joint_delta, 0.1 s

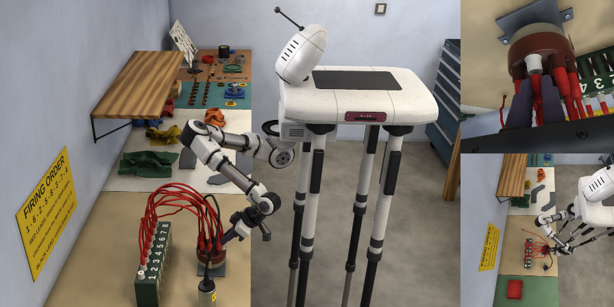R joints -20 114 -101 131 86 -105 157, 427 333 135, 65 -11 -75, 17 99 1, 12. Torso joints 667. Base. Camera 344 1630 1202, 4 -87 -49, -100 -5 0

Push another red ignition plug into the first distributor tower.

R503489483496491523495488 B500500500
